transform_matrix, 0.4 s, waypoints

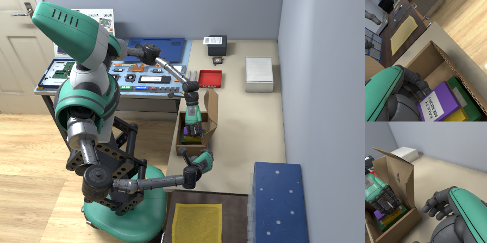R 451 -228 962, -35 69 -64, 90 45 -2, 52, tips 15 13 124, 21 80 125, 4 81 125, -12 81 122, -27 83 109. L 435 4 858, 13 -4 -99, 11 99 -2, 45, tips 15 -11 125, 22 -70 126, 4 -70 125, -13 -66 121, -28 -88 110. Base. Camera 505 -1159 2170, -7 68 -73, 100 1 -9
right matrix: -0.272 0.895 -0.353 0.451 0.575 0.445 0.686 -0.228 0.772 -0.016 -0.636 0.962; gripper: 0.052; thumb: 0.015 0.013 0.124; index: 0.021 0.080 0.125; middle: 0.004 0.081 0.125; ring: -0.012 0.081 0.122; little: -0.027 0.083 0.109
left matrix: -0.985 0.112 0.128 0.435 0.108 0.993 -0.038 0.004 -0.131 -0.024 -0.991 0.858; gripper: 0.045; thumb: 0.015 -0.011 0.125; index: 0.022 -0.070 0.126; middle: 0.004 -0.070 0.125; ring: -0.013 -0.066 0.121; little: -0.028 -0.088 0.110
base: 0.000 0.000 0.000

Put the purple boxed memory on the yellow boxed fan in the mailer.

right middle: 0.004 0.080 0.125
left matrix: -0.985 0.105 0.136 0.434 0.101 0.994 -0.036 0.004 -0.139 -0.021 -0.990 0.848; gripper: 0.048; thumb: 0.015 -0.008 0.125; index: 0.021 -0.073 0.126; middle: 0.004 -0.073 0.125; ring: -0.013 -0.068 0.121; little: -0.028 -0.089 0.110
